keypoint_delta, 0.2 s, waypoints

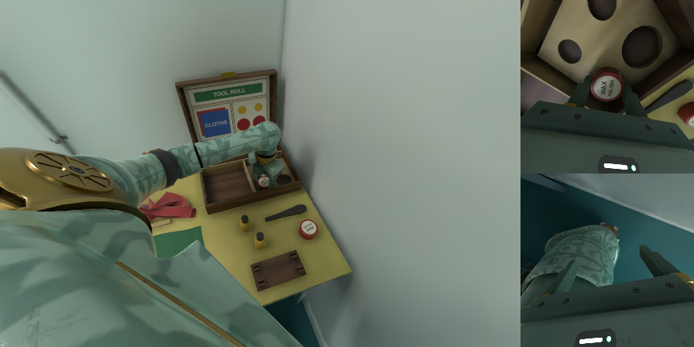R 228 781 -110, 0 100 0, 75 0 -66, 110. L 16 574 462, -1 100 0, 73 0 -68, 54. Base. Head 41 49. Camera 1388, 0 75 66, 100 0 0

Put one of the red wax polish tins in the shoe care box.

L500500499511501490489501511 B500500500
